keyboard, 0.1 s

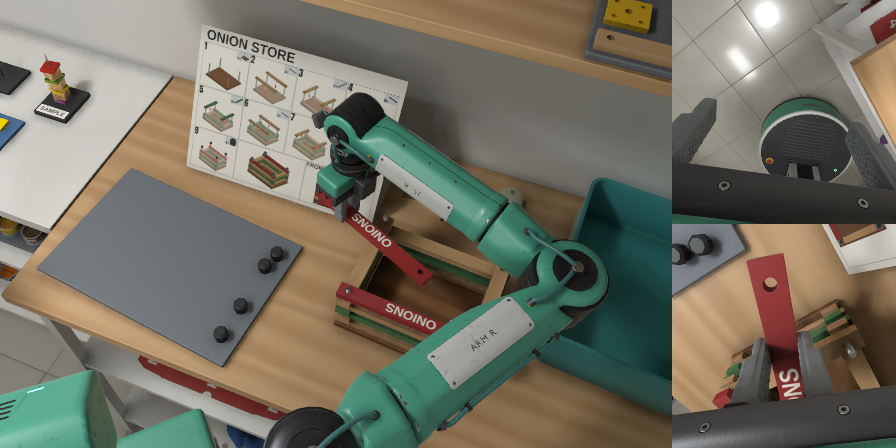R 40 899 674, -2 100 -3, 72 3 69, 23. L -701 848 521, 0 100 0, 91 0 40, 110. Base. Camera 1060, 2 81 58, 100 -2 0

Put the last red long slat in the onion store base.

R> d20 f1 s4 q5 x23
